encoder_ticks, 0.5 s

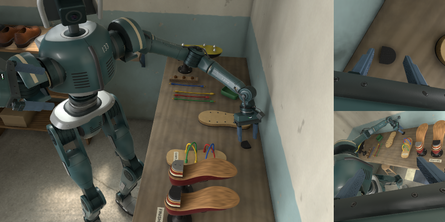R joints 74 82 -25 111 -32 86 -7, 305 -251 1344, 13 86 -50, 89 -32 -33, 110. L joints 49 54 -56 56 -94 59 -39, 559 467 834, 32 -19 -93, -50 -86 0, 62. Torso joints 449. Base. Camera 987 -456 1809, -55 53 -65, 69 72 0
2894,2980,1761,3312,1683,3031,1964,110,2602,2665,1413,2682,973,2716,1606,62,449,0,0,2048

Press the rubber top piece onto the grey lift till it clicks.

2894,2980,1761,3313,1684,3031,1963,110,2580,2624,1409,2618,976,2676,1571,62,449,0,0,2048
